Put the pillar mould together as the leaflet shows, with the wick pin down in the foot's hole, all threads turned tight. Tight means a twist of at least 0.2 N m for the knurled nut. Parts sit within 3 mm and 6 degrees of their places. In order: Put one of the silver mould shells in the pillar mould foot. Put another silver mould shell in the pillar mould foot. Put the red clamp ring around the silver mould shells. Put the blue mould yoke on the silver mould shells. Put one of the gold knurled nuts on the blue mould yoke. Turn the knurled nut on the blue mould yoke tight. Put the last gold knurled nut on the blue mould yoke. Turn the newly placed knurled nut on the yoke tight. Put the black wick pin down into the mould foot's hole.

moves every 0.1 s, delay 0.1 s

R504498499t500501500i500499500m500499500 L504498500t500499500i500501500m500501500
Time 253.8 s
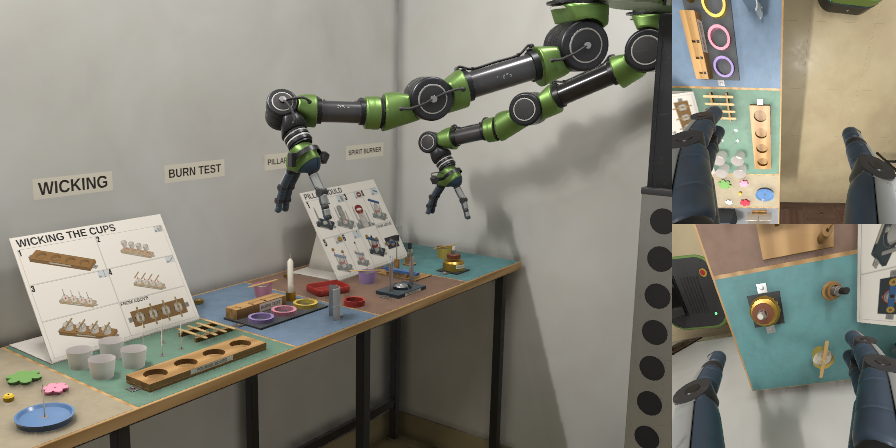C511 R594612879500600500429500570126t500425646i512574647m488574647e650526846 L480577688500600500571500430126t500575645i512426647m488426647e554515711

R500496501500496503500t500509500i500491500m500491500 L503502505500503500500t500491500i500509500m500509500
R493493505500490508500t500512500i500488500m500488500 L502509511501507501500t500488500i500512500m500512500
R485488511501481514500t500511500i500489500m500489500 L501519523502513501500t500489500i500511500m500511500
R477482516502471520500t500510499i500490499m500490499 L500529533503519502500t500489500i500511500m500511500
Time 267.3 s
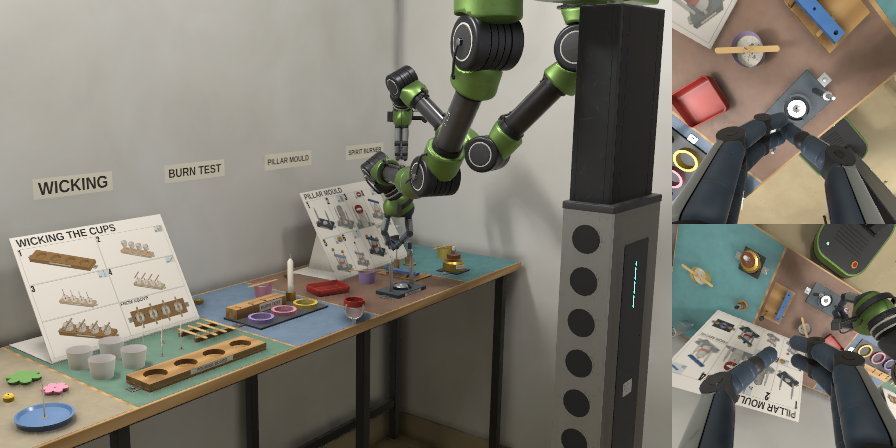C511 R551562848500600500485500401014t500484645i512514647m488514647e606554786 L544625807494600507600506496000t500505644i512496646m488496646e559560722

hold
L500502498499500500500
hold
hold
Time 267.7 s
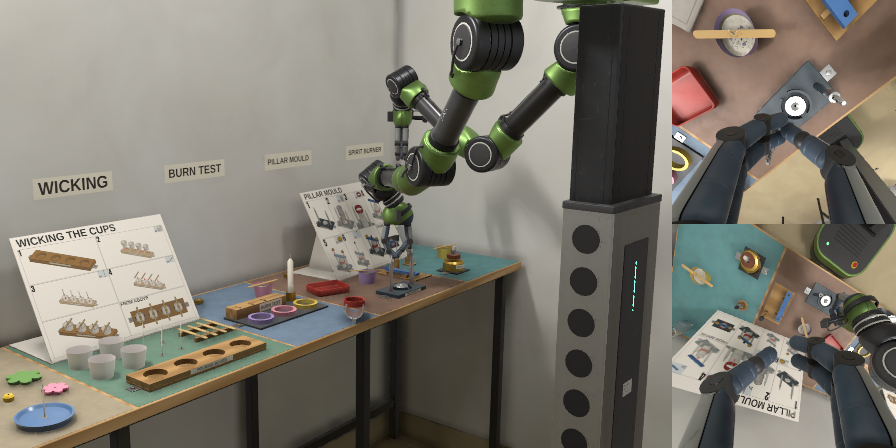C511 R552562848500600500485500401014t500484645i512514647m488514647e606554786 L544630806496600500600504497000t500505644i512496646m488496646e558556726

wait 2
L501499499
hold
L500499497
hold
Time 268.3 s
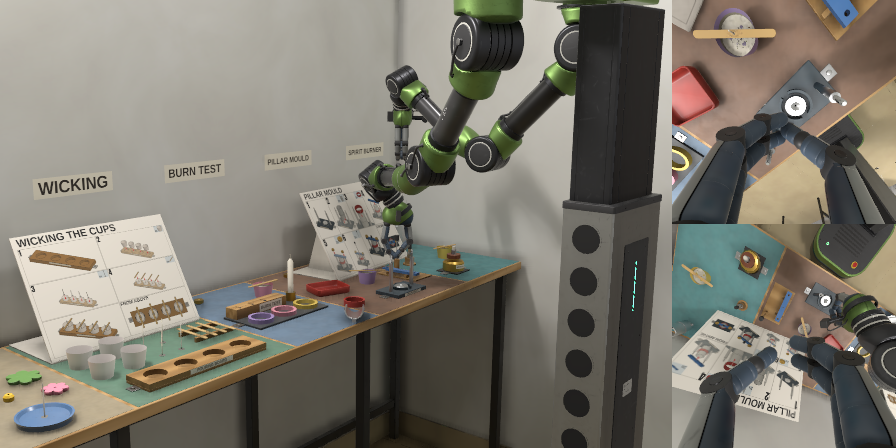C511 R552562848500600500485500401014t500484645i512514647m488514647e606554786 L544630806496600500600504497000t500505644i512496646m488496646e557556727

hold
hold
hold
R501497499 L501497499
R501491498e499491501 L501491499e499490502
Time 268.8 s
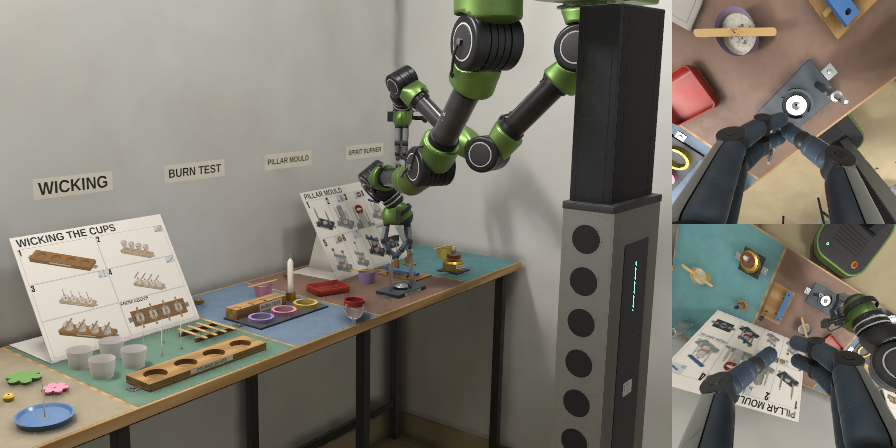C511 R552562848500600500485500401014t500484645i512514647m488514647e606554786 L544630806496600500600504497000t500505644i512496646m488496646e557556726

R500482498e499482501 L501482499e499481502
R500472498e498473501 L500473498e499474501
R500466498e497469502 L501466498e499471501
R501466499e497468502 L501466498e499471501
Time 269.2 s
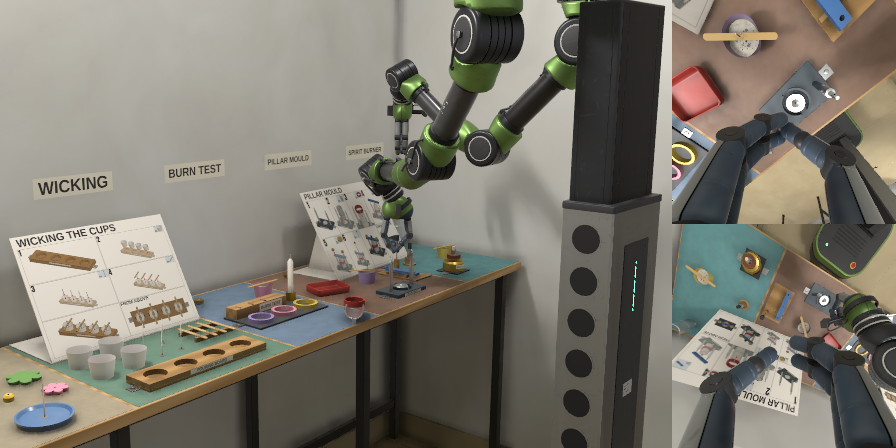C511 R551556848500600500485500401014t500484645i512514647m488514647e605550786 L544624806496600500600504497000t500505644i512496646m488496646e558553726

R501468499e498470502 L501469498e499470502
R501472499e499471501 L500472499e498470503
R500474499e500472500 L500474499e498470503
R500478499e501474499 L500478499e498469504
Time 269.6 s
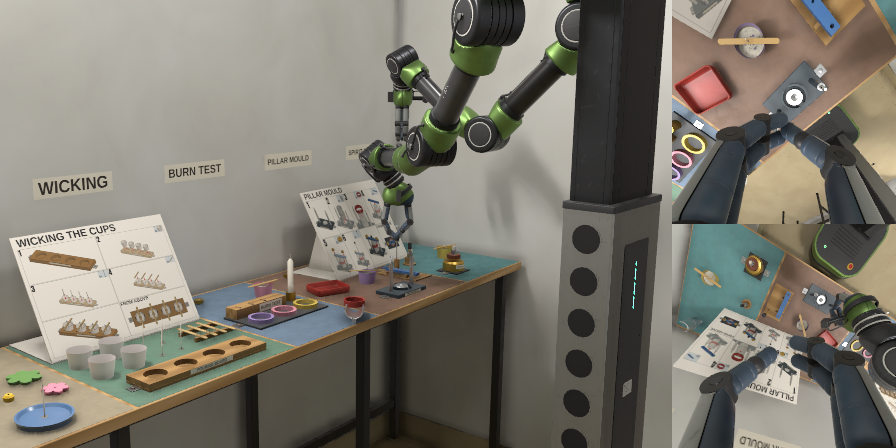C511 R552546848500600500485500401014t500484645i512514647m488514647e605541787 L544614806496600500600504497000t500505644i512496646m488496646e558544726

Re501481499 Le498476503
hold
L501497498
hold
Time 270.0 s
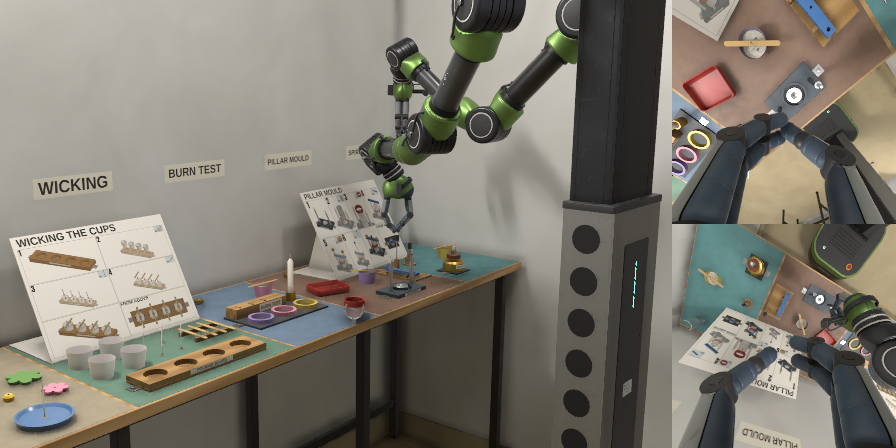C511 R551542848500600500485500401014t500484645i512514647m488514647e606534786 L544610806496600500600504497000t500505644i512496646m488496646e557537726

L500498499
hold
hold
L497501490t500503500i500498500m500498500
L492505480t500518503i500483502m500483502
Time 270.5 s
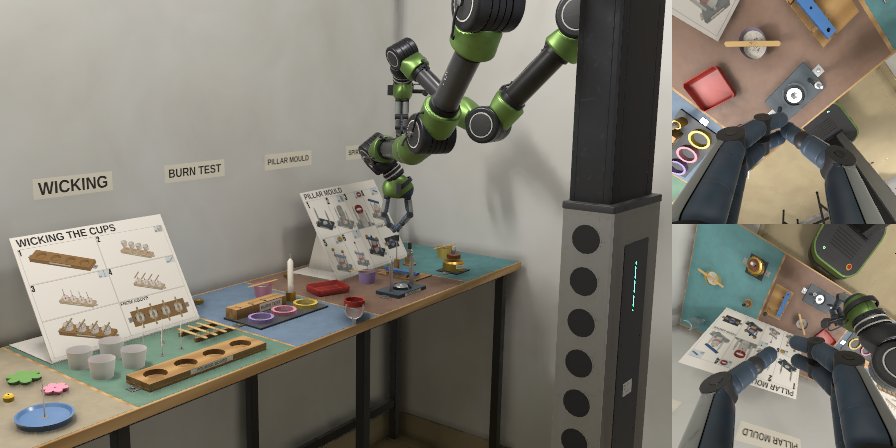C511 R551542848500600500485500401014t500484645i512514647m488514647e606534786 L544610806496600500600504497000t500505644i512496646m488496646e557537726

L485510466499500500500t500529503i500473502m500473502
L479513455t500532501i500469501m500469501
L475516447498501499500t500526498i500476499m500477499
L473518442498501499500t500515498i500482498m500482498
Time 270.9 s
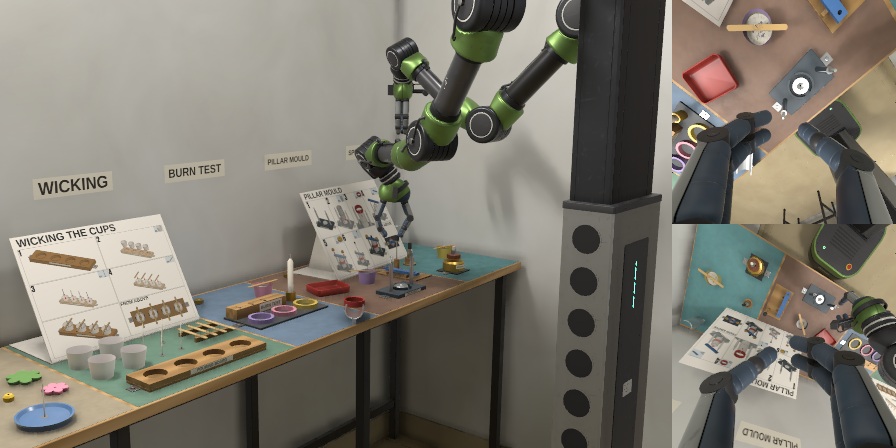C511 R552542848500600500485500401014t500484645i512514647m488514647e606534786 L539613798496600499600504497039t500530647i512474648m488474648e557541720

L472519439498501499500i500490499
L472520438498501500500
L472519438500501502500t500501500
L473519438502501503500
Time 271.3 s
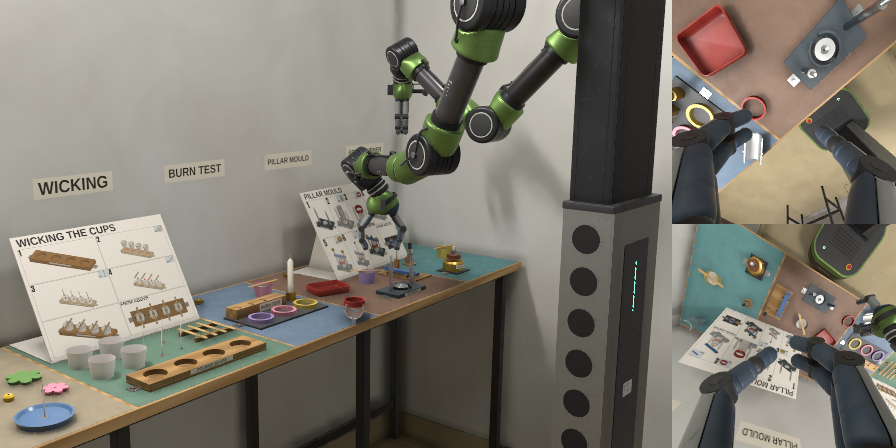C511 R551542848500600500485500401014t500484645i512514647m488514647e606534786 L530619779497600498600503495070t500544645i512457647m488457647e557548707

L473519438503501504500
L473519438503501504500
L473519440501501504500
R501499499 L474520443499501502500
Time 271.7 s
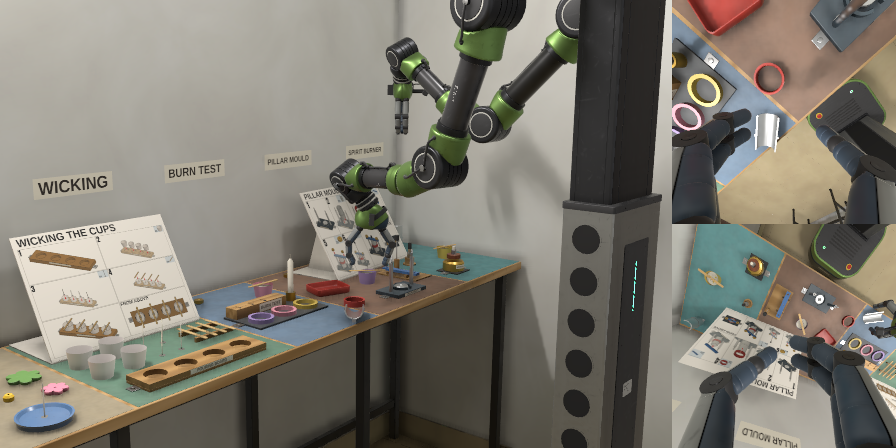C511 R551542848500600500485500401014t500484645i512514647m488514647e606534786 L520625760494600501600506494071t500545645i512456647m488456646e559554693

L479524453495501499500
L484528465492500496500
L490527480491500494500
L495524490492500494500
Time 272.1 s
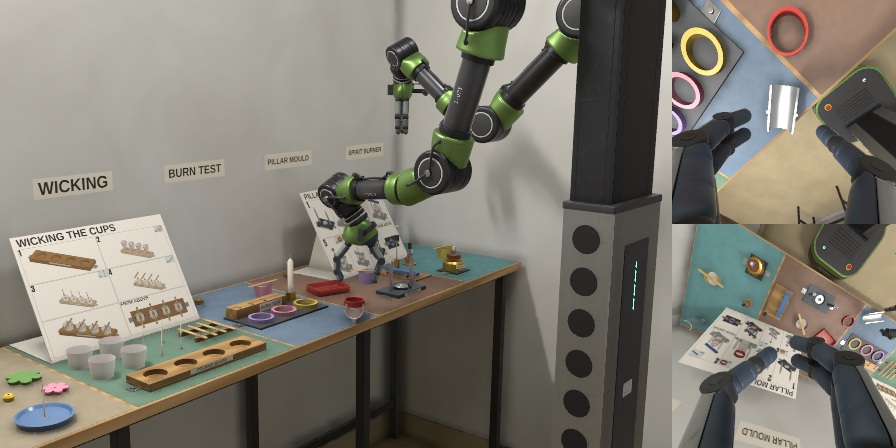C511 R551542848500600500485500401014t500484645i512514647m488514647e606534786 L513633744494600498600506493071t500545645i512456647m488456646e559555688

L499516496
L501508498497500498500
hold
hold
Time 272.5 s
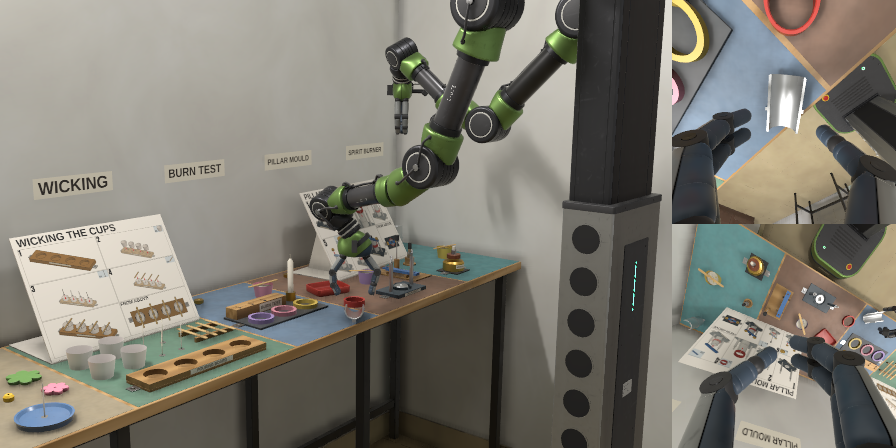C511 R551542848500600500485500401014t500484645i512514647m488514647e606534786 L511639742499600491600500493071t500545645i512456647m488456646e553552693

hold
hold
hold
hold
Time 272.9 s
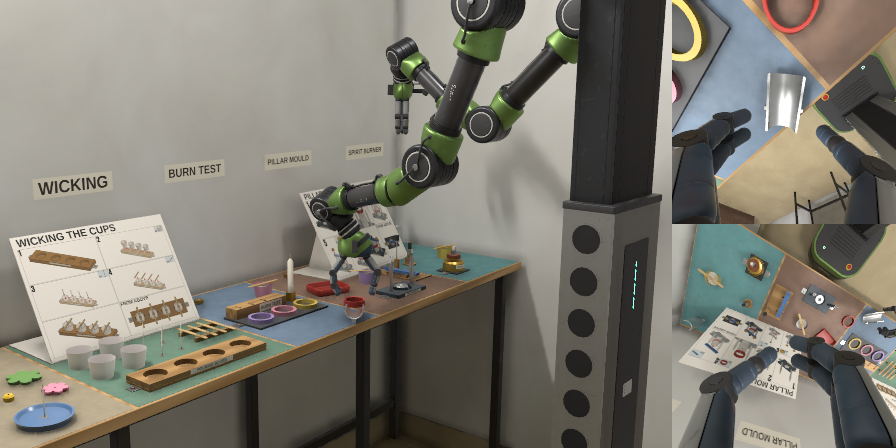C511 R551542848500600500485500401014t500484645i512514647m488514647e606534786 L511639742500600490600500493071t500545645i512456647m488456646e553552693

hold
L501499500
L500500500
hold
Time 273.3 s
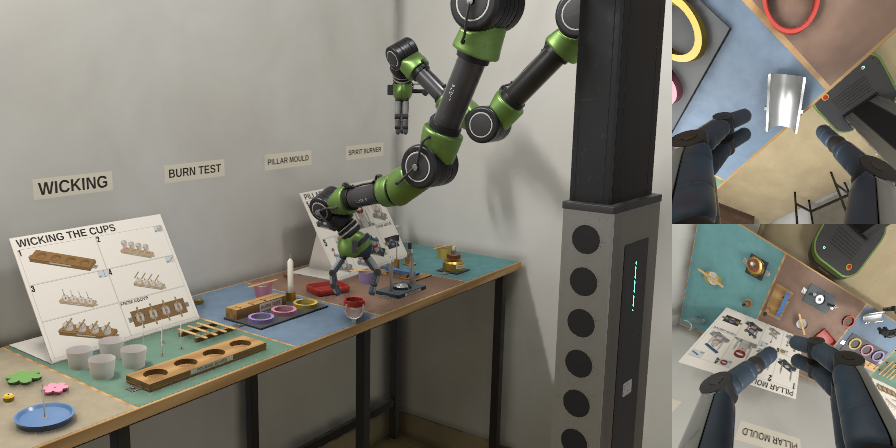C511 R551542848500600500485500401014t500484645i512514647m488514647e606534786 L511639742500600490600500493071t500545645i512456647m488456646e553552693

hold
hold
L501506500501500501500
L501513501
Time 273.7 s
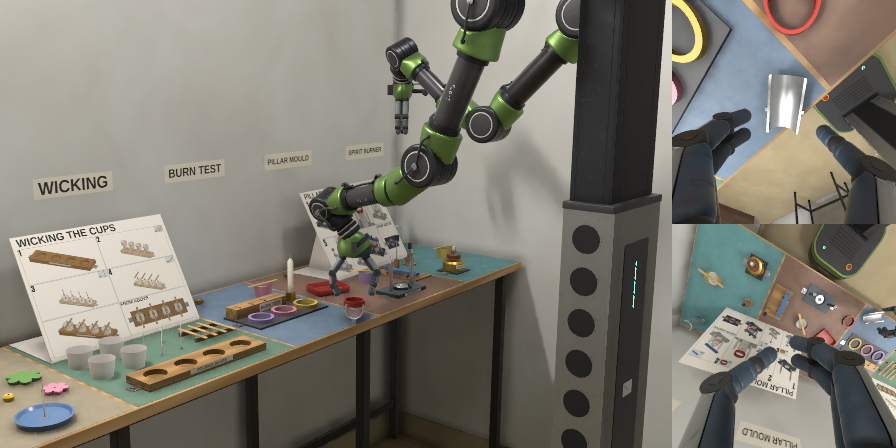C511 R551542848500600500485500401014t500484645i512514647m488514647e606534786 L511640742500600490600500493071t500545645i512456647m488456646e552552693

L501520501
L501523501501500500500
L501521500
L501518499
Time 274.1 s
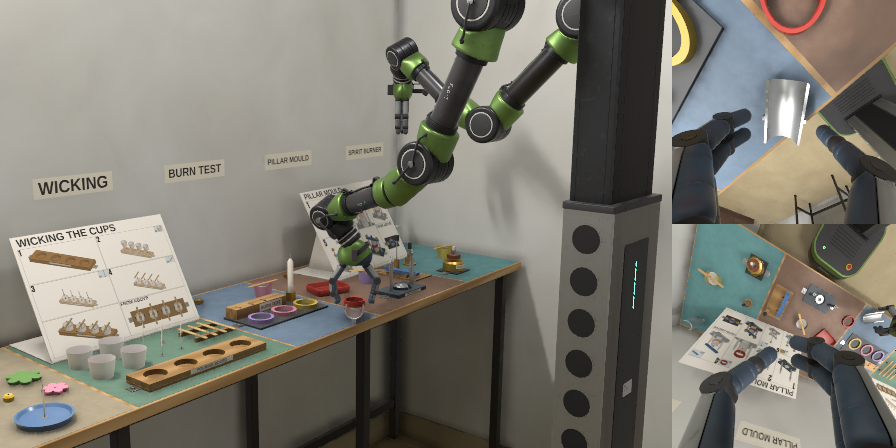C511 R551542848500600500485500401014t500484645i512514647m488514647e606534786 L511646743499600491600500493071t500545645i512456647m488456646e550551695

L501513499
L501510499
hold
hold
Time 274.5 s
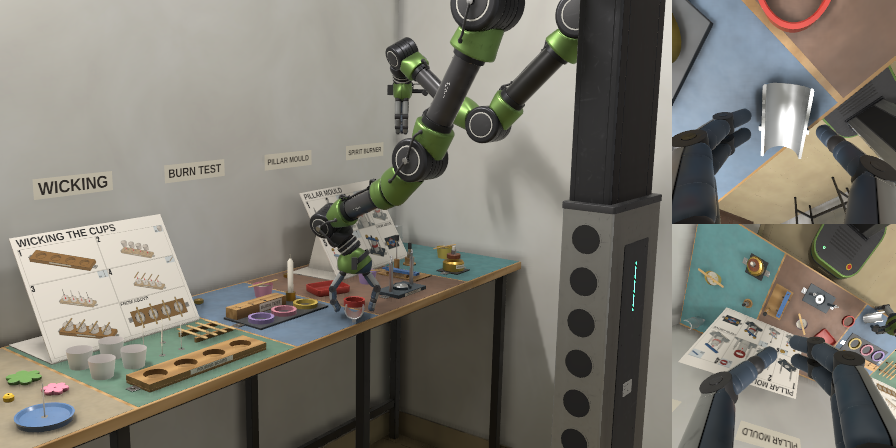C511 R551542848500600500485500401014t500484645i512514647m488514647e606534786 L511651742499600491600500493071t500545645i512456647m488456646e548549698

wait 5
Lt500495500i500505500m500505500
hold
Lt500495500m500505500
Lt500495500i500505500m500505500
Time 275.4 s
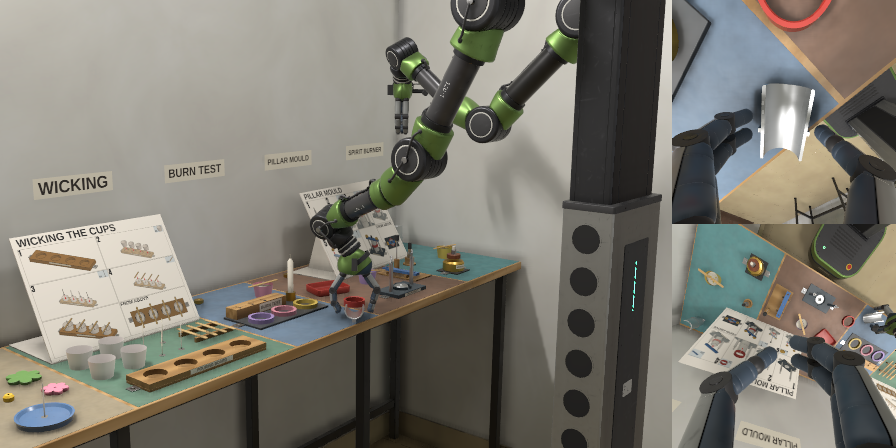C511 R551542848500600500485500401014t500484645i512514647m488514647e606534786 L511651742499600491600500493065t500542645i512459647m488459646e547549698

Lt500495500i500505500m500505500
Lt500495500i500505500m500505500
Lt500495500i500505500m500505500
Lt500495500i500505500m500505500
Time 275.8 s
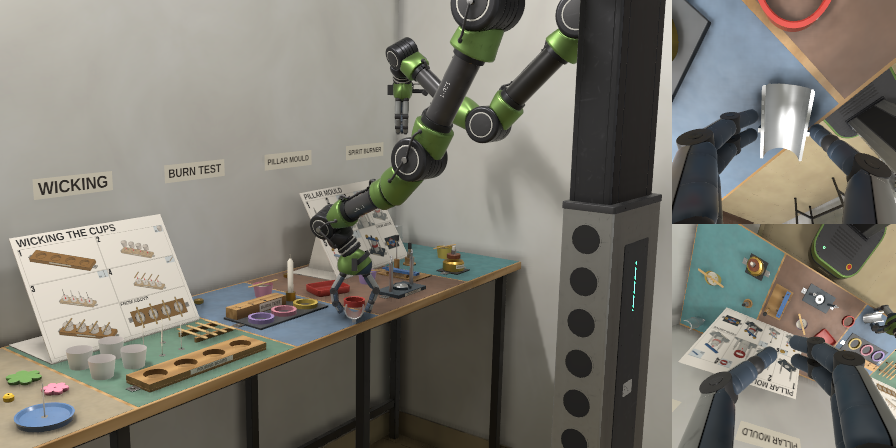C511 R551542848500600500485500401014t500484645i512514647m488514647e606534786 L511651742499600491600500493055t500536645i512464647m488464646e547549698

Lt500495500i500505500m500505500
Lt500495500i500505500m500505500
Lt500497500i500502500m500502500
Lt500491498i500507498m500506499
Lt500486496i500511497m500510498
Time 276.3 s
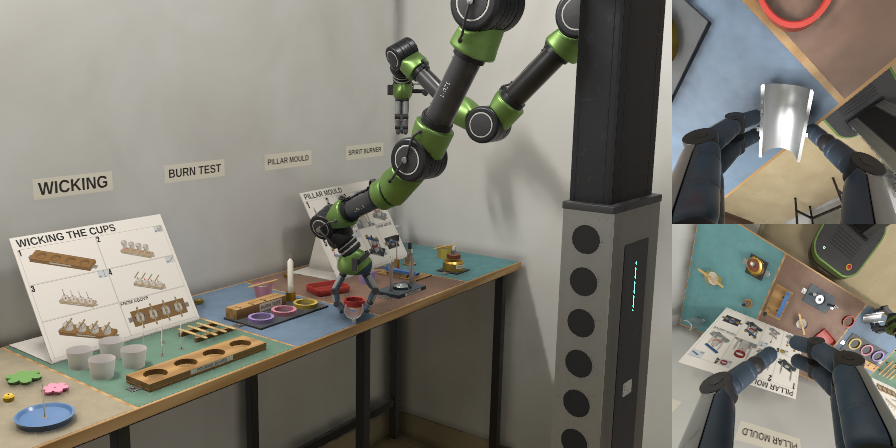C511 R551542848500600500485500401014t500484645i512514647m488514647e606534786 L511651742499600491600500493047t500532646i512468647m488468647e547549698

Lt500484495i500512497m500512497
Lt500484496i500513497m500513497
hold
hold
Rt500492500i500509500m500509500 L500489500
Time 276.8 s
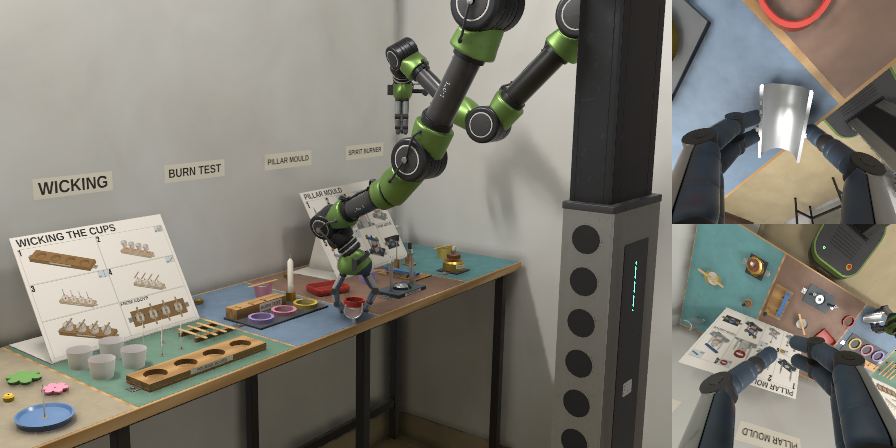C511 R551542848500600500485500401014t500484645i512514647m488514647e606534786 L511651742499600491600500493044t500530645i512469647m488468646e547549698

Rt500489500i500512500m500512500 L501477501501500500500
L504464507507500500500
Ri500506500m500506500 L508457515515499500500
L514457528525499500500
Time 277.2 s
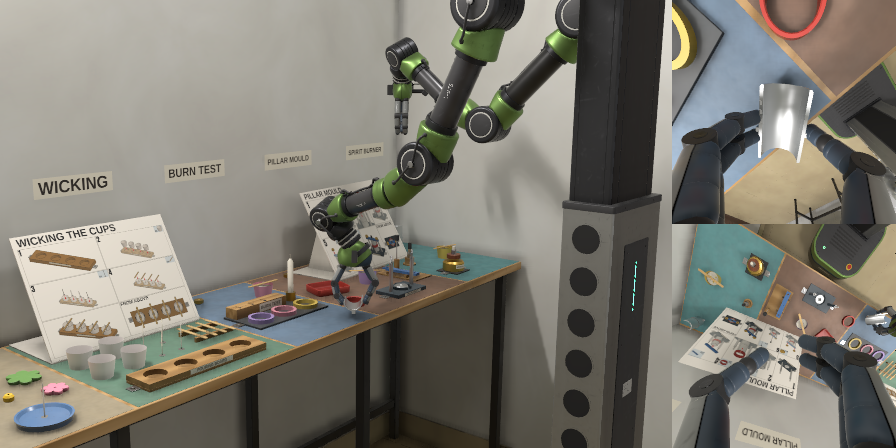C511 R551542848500600500485500401034t500474645i512525647m488525647e606534786 L511644744499600495600500493044t500530645i512469647m488468646e551551695

L518460540532499500500
L520465546538499500500
L520468548541498500500
L519471546543498499500
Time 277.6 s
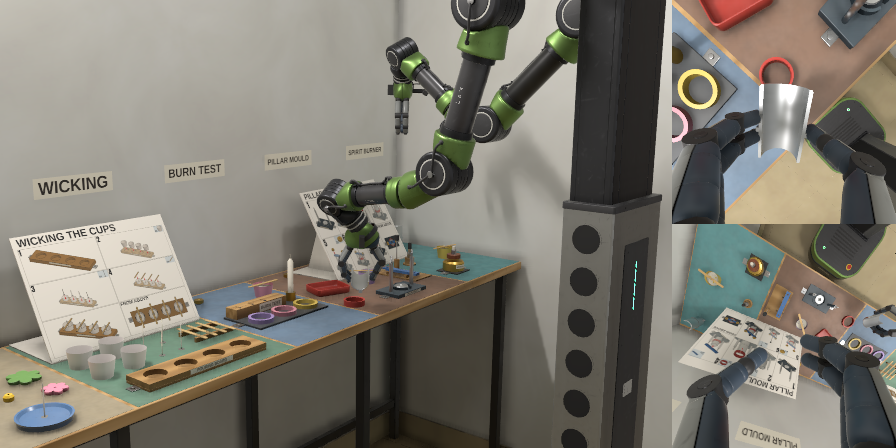C511 R551542848500600500485500401036t500473645i512526647m488526647e606534786 L517632757500596529600502495044t500530645i512469647m488468646e560556686

R500501498 L519472544543498499500
R498506491 L518473543543498500500
R495515483500499500500 L518474543543498500500
R491527471499498500500 L518475544544498500500
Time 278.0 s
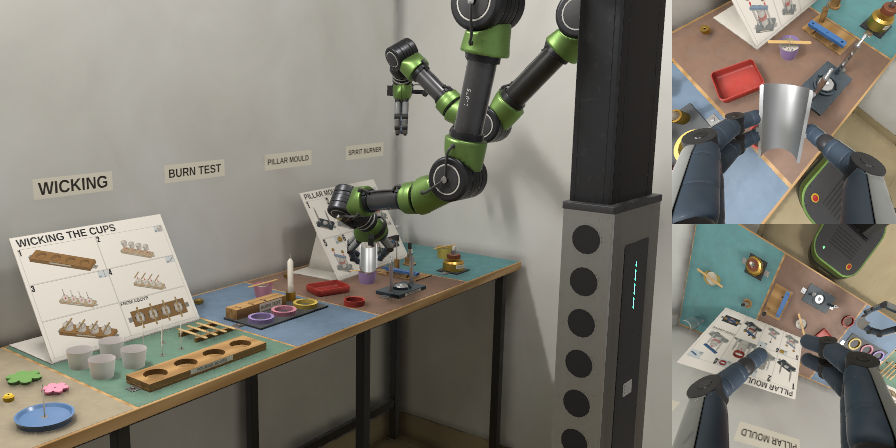C511 R551543847500600500485500401036t500473645i512526647m488526647e606535786 L523623772501573568600502497044t500530645i512469647m488469646e567558679

R487537461 L518474546544498500500
R483544453498497500500 L519473548543497499500
R481547449497497500500 L519473550541497499500
R481549447497496501500 L518476547534497500500
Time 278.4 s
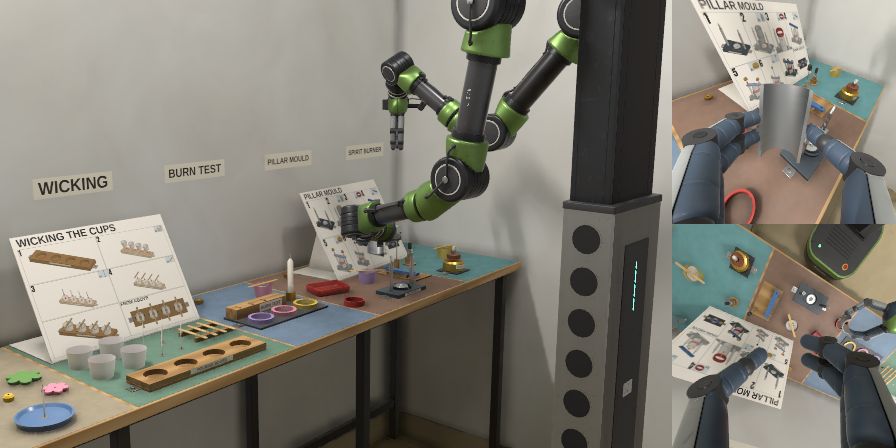C511 R546554835500600499488499401036t500473645i512526647m488526647e608539779 L529614788500534594600500500044t500530645i512469647m488469646e568558679

R481550447497496501500 L515483540527498500500
R481550447497496501500 L511495529519498500500
R482550448497496500500 L508505519513499500500
R485551455 L505508509
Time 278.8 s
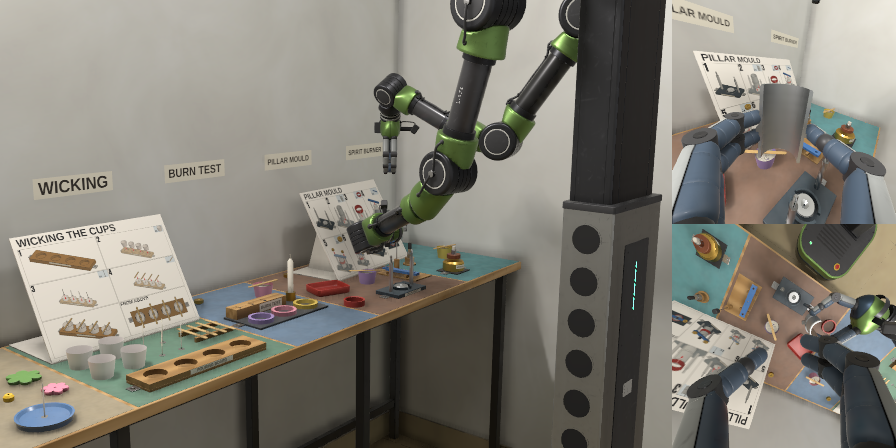C511 R539571818500600495492495400036t500473645i512526647m488526647e611544769 L534609800498505600600499502044t500530645i512469647m488469646e563556688

R488551464498498500500 L503505504
R493545478
R497535488499499501500
R501522496
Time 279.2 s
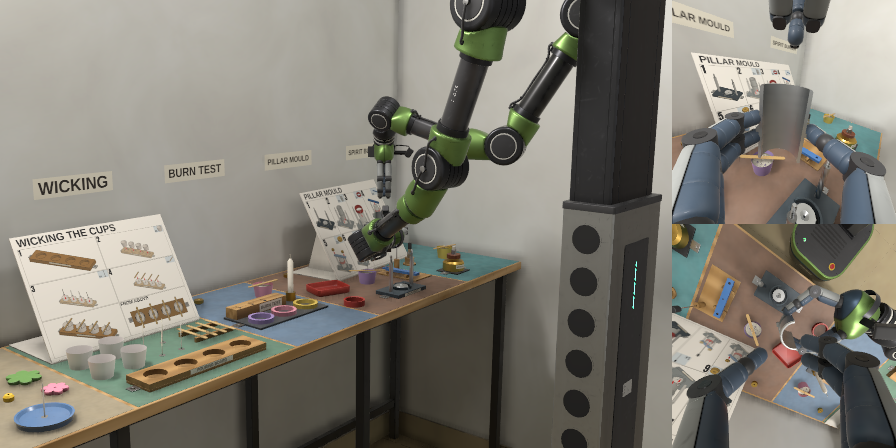C511 R535586807500600494494494400036t500473645i512526647m488526647e613547764 L535610802498501600600499502044t500530645i512469647m488469646e559553694

hold
hold
hold
hold
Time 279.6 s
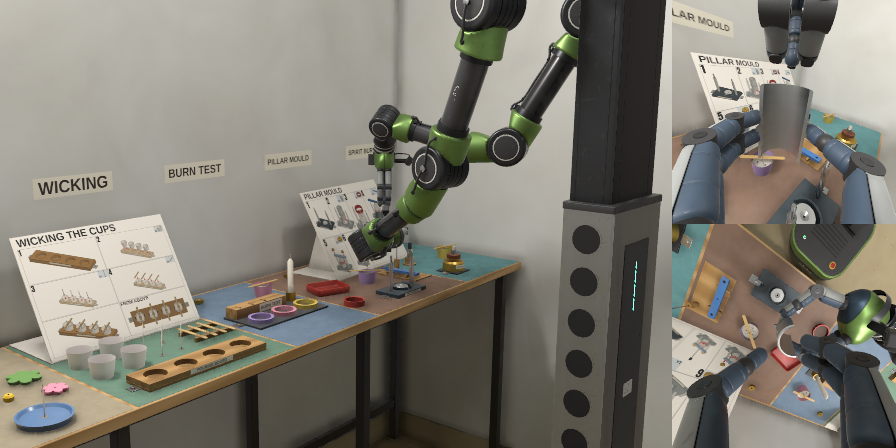C511 R535590807500600493495493400036t500473645i512526647m488526647e614548763 L535610802498501600600499502044t500530645i512469647m488469646e559553694

hold
R501499499 L501499499
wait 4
R500499499
hold
hold
hold
R500506499
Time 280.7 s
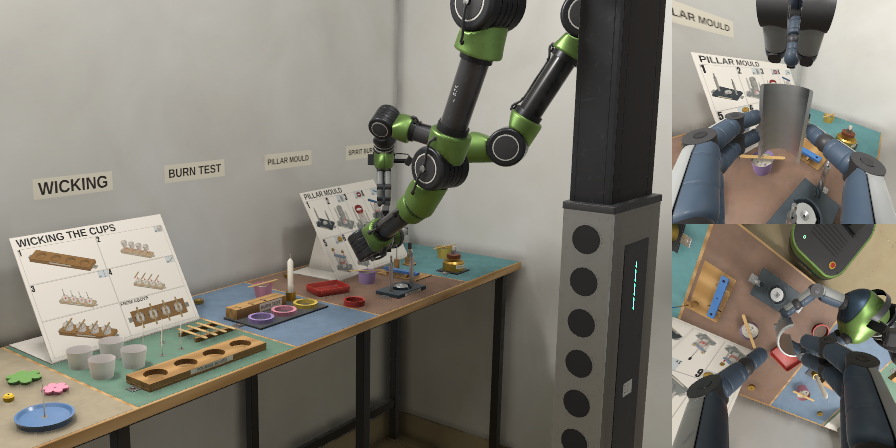C511 R534590807500600493495493400036t500473645i512526647m488526647e614548763 L535610802498501600600499502044t500530645i512469647m488469646e559553694

R500514499
R500521500
R501523500
R501520500
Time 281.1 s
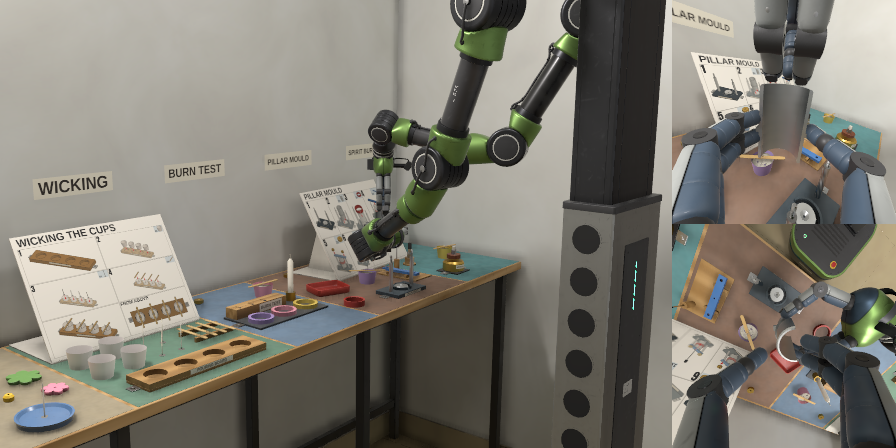C511 R534595807500600493495493400036t500473645i512526647m488526647e614548763 L535610802498501600600499502044t500530645i512469647m488469646e559553694

R501515499
R501509499
hold
hold
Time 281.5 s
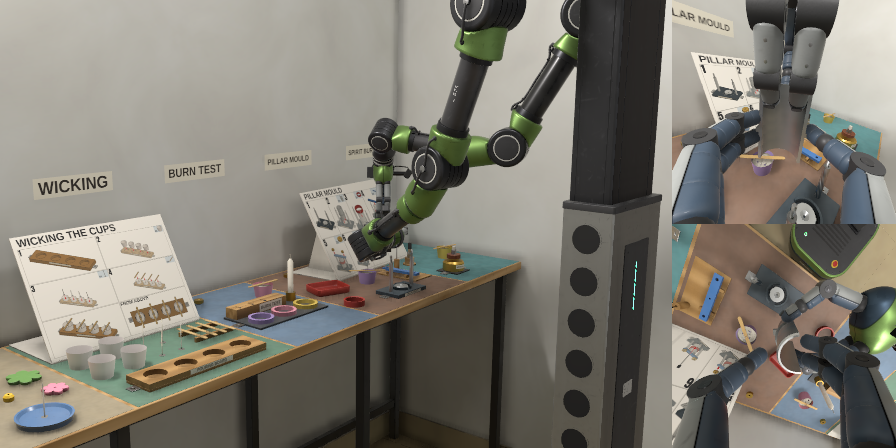C511 R534600807500600493495493400036t500473645i512526647m488526647e614548763 L535610802498501600600499502044t500530645i512469647m488469646e559553694

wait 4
Rt500505500i500495500m500495500
hold
Ri500495500m500495500
Rt500505500i500495500m500495500
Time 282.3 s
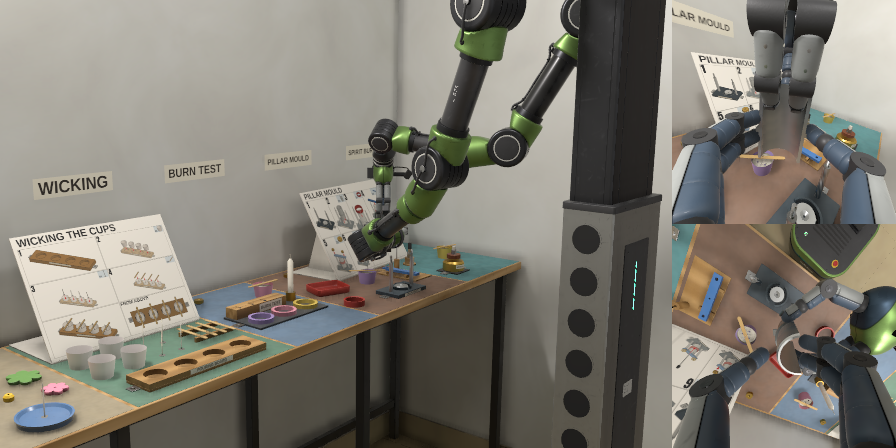C511 R534600807500600493495493400030t500476645i512523647m488523647e615548763 L535610802498501600600499502044t500530645i512469647m488469646e559553694

Rt500505500i500495500m500495500
Rt500505500i500495500m500495500
Rt500505500i500495500m500495500
Rt500505500i500495500m500495500
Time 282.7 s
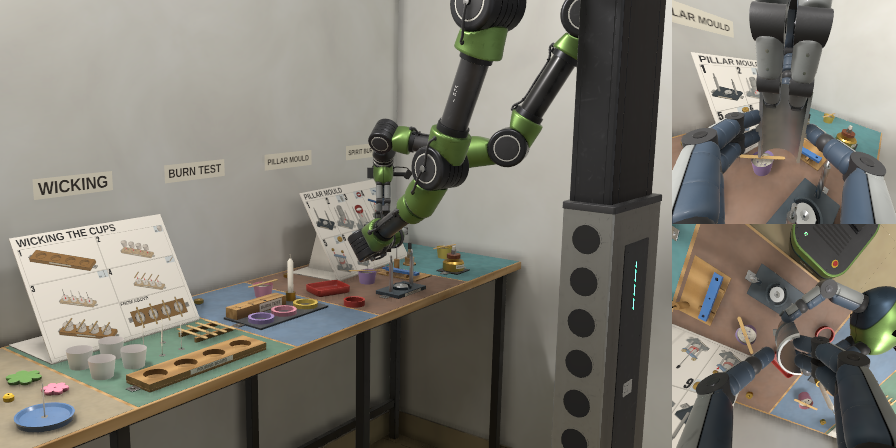C511 R534600807500600493495493400019t500482645i512518647m488518647e615548763 L535610802498501600600499502044t500530645i512469647m488469646e559553694

Rt500505500i500495500m500495500
Rt500505500i500495500m500495500
Rt500499500i500495500m500495500
Ri500495500m500494500
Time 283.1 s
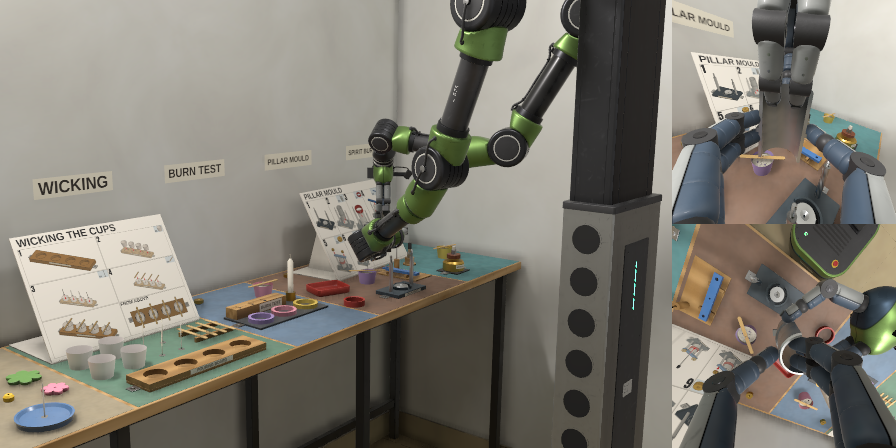C511 R534600807500600493495493400009t500486646i512512647m488513647e615548763 L535610802498501600600499502044t500530645i512469646m488469646e559553694

Ri500494500m500500499
Ri500494500
Rt500506498i500498498m500497498
Rt500509497i500497498m500493498
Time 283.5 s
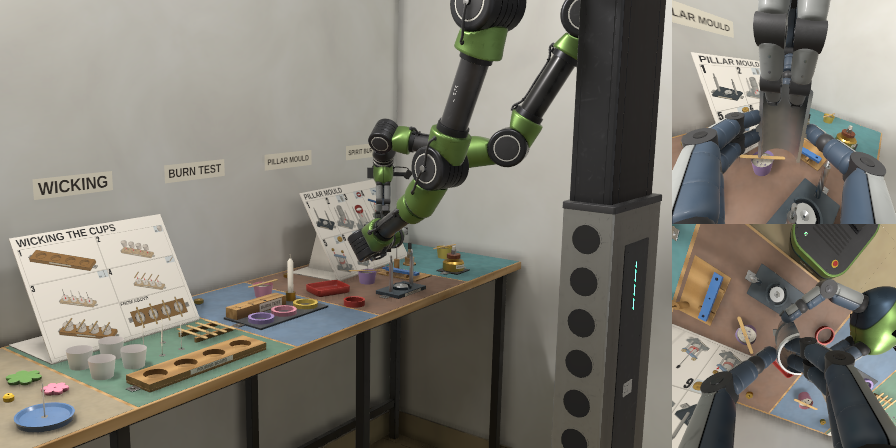C511 R534600807500600493495493400008t500484646i512507647m488511646e615548763 L535610802498501600600499502044t500530645i512469646m488469646e559553694

Rt500508497i500499498m500494499
Rt500507498i500496498m500494499
Rt500508497i500494497m500493498
Rm500493497
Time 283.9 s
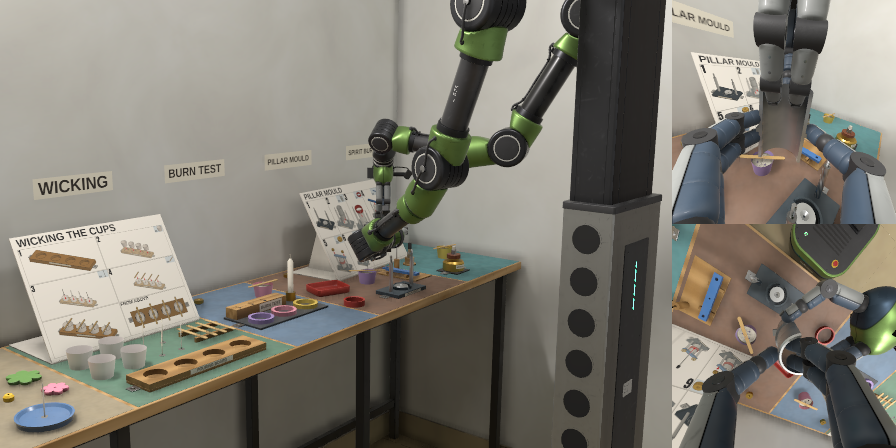C511 R534600807500600493495493400004t500487645i512507646m488509647e615548763 L535610802498501600600499502044t500530645i512469646m488469646e559553694

Rt500508497m500493497
hold
Ri500494497m500493497
Rt500510496i500493497m500492497
Rt500512495i500491496m500490496 Lt500489498i500510498m500510498
Lt500496499i500503499m500503499
Lt500501500i500499500m500499500
Lt500502500i500498500m500498500
Lt500503500i500497500m500497500
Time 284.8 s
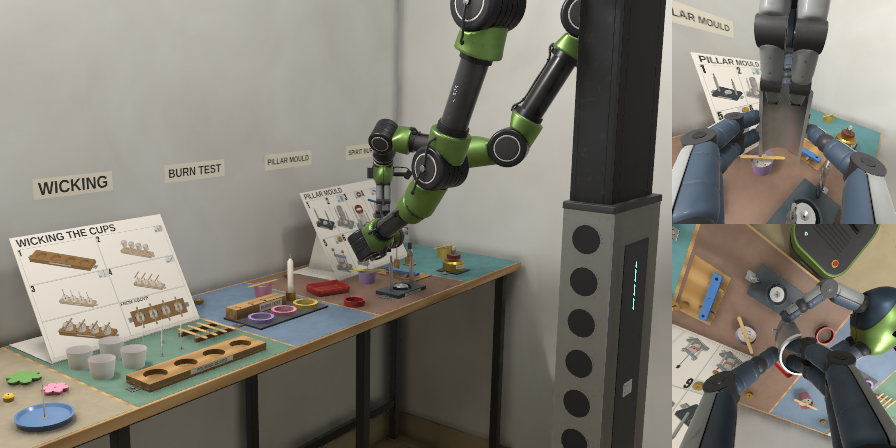C511 R534600807500600493495493400004t500487645i512507646m488508646e615548763 L535610802498501600600499502047t500531645i512468646m488468646e559553694

Rt500509496i500493497m500492496 Lt500504500i500496500m500496500
Rt500507497i500495498m500493497 Lt500513500i500489500m500488500
Lt500514500i500488500m500488500
Li500490500
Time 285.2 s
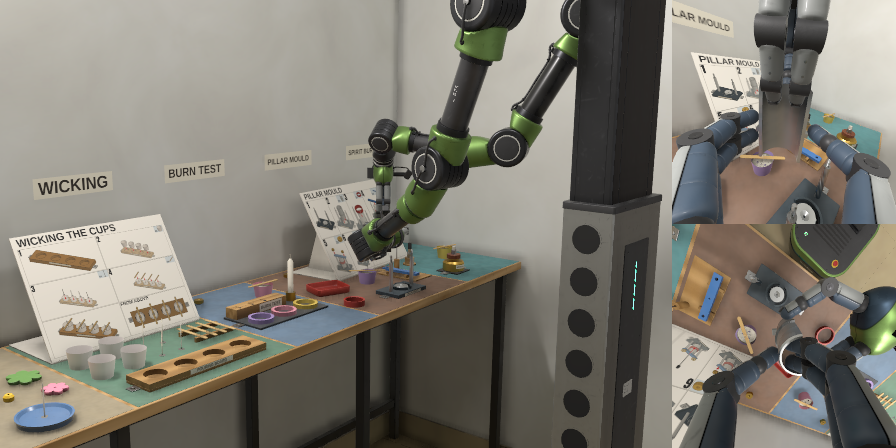C511 R534600807500600493495493400004t500487645i512508646m488508646e615548763 L535610802498501600600499502057t500537645i512463647m488463646e559553694

Ri500494497
Lm500498500
hold
L501499498
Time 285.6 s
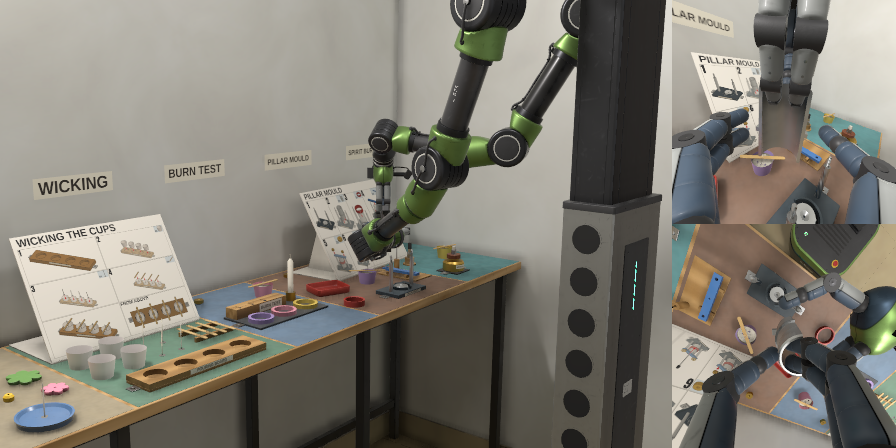C511 R534600807500600493495493400004t500487645i512508646m488508646e615548763 L535610802498501600600499502077t500548645i512454647m488454646e559553694

L502499489
L502499478
L503499466
L503499459
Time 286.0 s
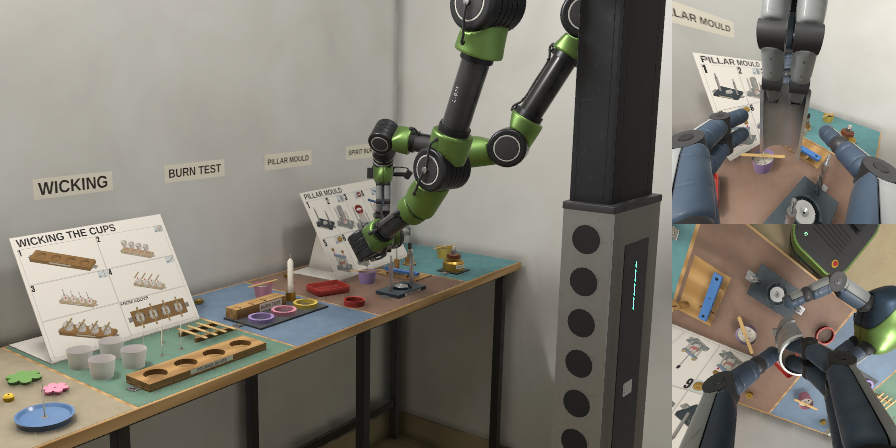C511 R534600807500600493495493400004t500487645i512508646m488508646e615548763 L535610800498501600600499502077t500548645i512453647m488453647e560554691

L503498460
L503498466
L502499478
hold
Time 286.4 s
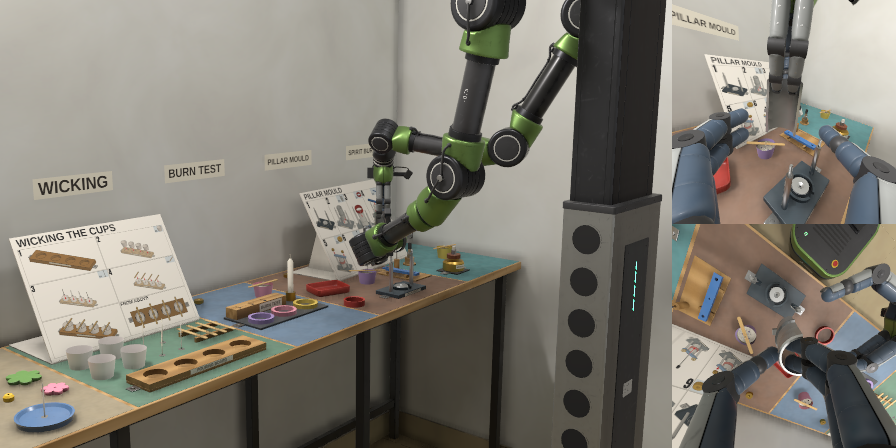C511 R534600806500600493495493400004t500487645i512508646m488508646e615548763 L535610787498502600600499502077t500548645i512453647m488453647e566557681

hold
hold
hold
L502499499
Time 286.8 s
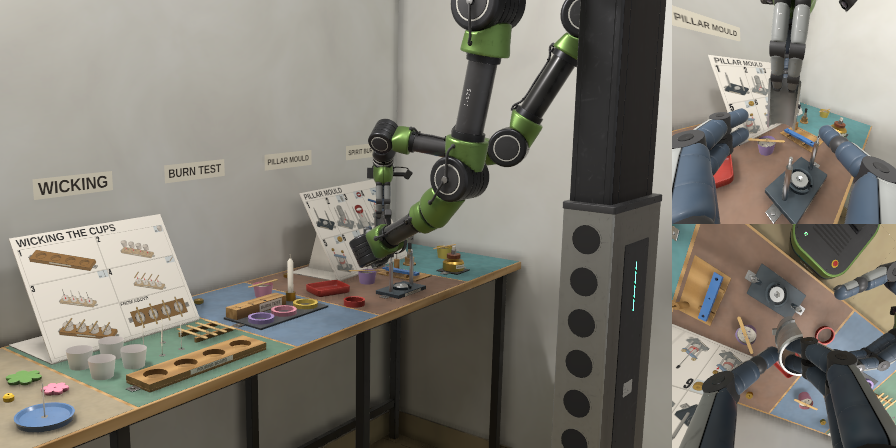C511 R534600807500600493495493400004t500487645i512508646m488508646e614548763 L535610785498501600600499502077t500548645i512453647m488453647e568558680

R499503502500498501500 L498499497497499500500t500491500i500508500m500509500
R493509507500493501500 L491500493491499498500t500487500i500512500m500512500
R488520512500485500500 L482500490482498497500t500487500i500512500m500512500
R486530516500476500500 L476500487473496495500t500488500i500512500m500512500
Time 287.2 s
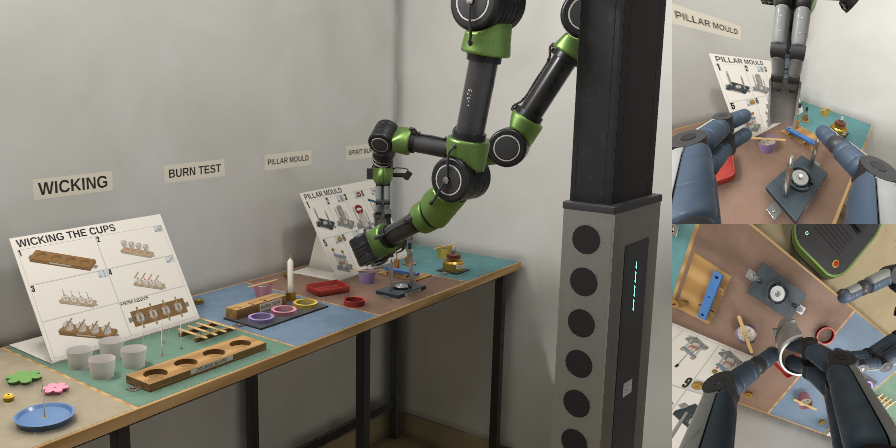C511 R533601807500600493497493400004t500487645i512508646m488508646e614548763 L534610784497504600600499503065t500541645i512459647m488459647e569558678

R493536515500468500500 L473501486466495494500t500489500i500512500m500512500
R505538509500463501500t500508497i500493498m500491496 L473500486462494493500t500497500i500503500m500503500
R519535501500460501500t500510496i500492497 L474500486460494493500t500489497i500509498m500509498
R531530494500459501500t500511496i500491497m500490495 L476499487459493493500t500499500i500501500m500501500
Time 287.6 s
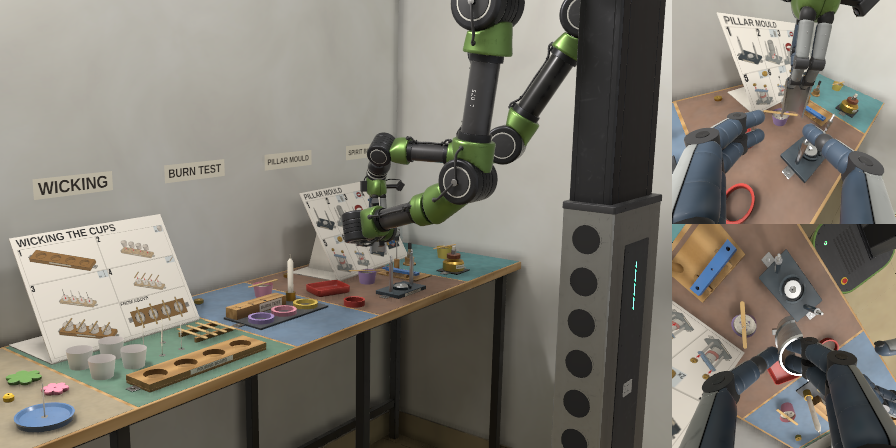C511 R530612812503600493527492404004t500487645i512508646m488508646e613547765 L526612780495537593600495507040t500529645i512471647m488472647e572558675

R536528490500460501500i500491496 L476499488458493493500t500491498i500508498m500508498
R537531489500463501500 L476500488458493493500t500501502i500501501m500501501
R529533491500470501500 L475500489458493493500t500495499i500505499m500505499
R519531494500480501500t500509497i500493497m500492496 L474501489458494493500t500503501i500498501m500498501
